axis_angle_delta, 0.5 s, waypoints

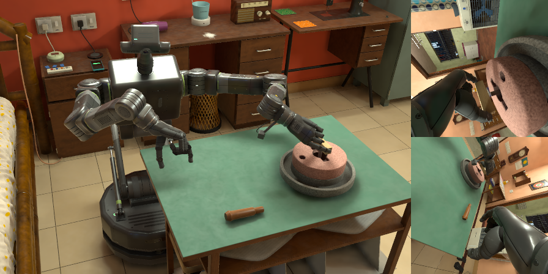R 699 2 208, 40 6 -91, 1 100 7, 50, tips 15 2 124, 15 91 125, 6 43 74, -10 40 66, -21 39 60. L 633 530 146, -5 84 -54, -100 -6 -1, 57, tips 15 1 125, 15 -96 126, 6 -45 62, -10 -43 56, -22 -41 51. Base. Camera 1771 -213 1015, -80 23 -55, 26 96 2

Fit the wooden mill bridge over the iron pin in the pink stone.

right position: 0.0 0.0 0.0; rotation: 0.69 0.72 0.00 0.1; gripper: 5.0; thumb: 0.0 0.1 0.1; index: 0.0 -0.1 0.0; middle: 0.0 0.0 0.0; ring: 0.0 0.0 0.0; little: 0.0 0.0 0.0
left position: -0.1 0.1 -1.6; rotation: -0.97 0.25 -0.01 2.5; gripper: 4.2; thumb: 0.1 -2.8 0.1; index: 0.1 2.8 0.0; middle: 0.0 0.0 0.0; ring: 0.0 0.0 0.0; little: 0.1 0.1 0.1
base: 0.0 0.0 0.0
